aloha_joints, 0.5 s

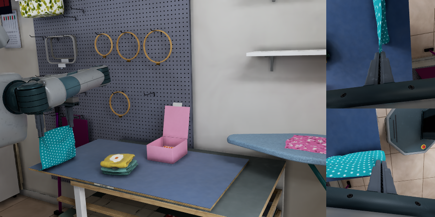R joints 96 0 -94 123 93 -83 -132, 349 91 219, 0 0 -100, -96 27 0, 2. L joints 87 28 -84 109 88 -95 -100, 556 88 220, 0 0 -100, 2 100 0, 2. Torso joints 659. Base. Camera -732 -1299 657, 84 50 -20, 50 -86 -4
[1.512, 0.492, -1.474, 1.902, 1.537, -1.650, -1.752, 0.01, 1.680, 0.006, -1.645, 2.149, 1.623, -1.451, -2.306, 0.01, 0.659, 0.000, 0.000, 0.000]

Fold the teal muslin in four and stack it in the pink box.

[1.507, 0.442, -1.491, 1.923, 1.529, -1.643, -1.675, 0.00, 1.672, 0.039, -1.658, 2.242, 1.599, -1.444, -2.245, 0.00, 0.658, 0.000, 0.000, 0.000]
